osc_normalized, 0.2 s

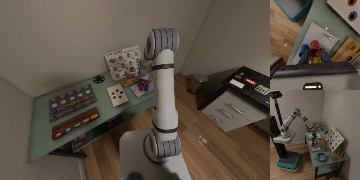R 581 -6 112, 0 0 -100, 52 86 0, 42. Base. Camera -1 139 748, 63 -9 -77, -14 -99 0

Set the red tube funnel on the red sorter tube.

[-0.002, -0.001, 0.002, -0.009, -0.007, 0.000, 0.37, 0.000, 0.000, 0.000]
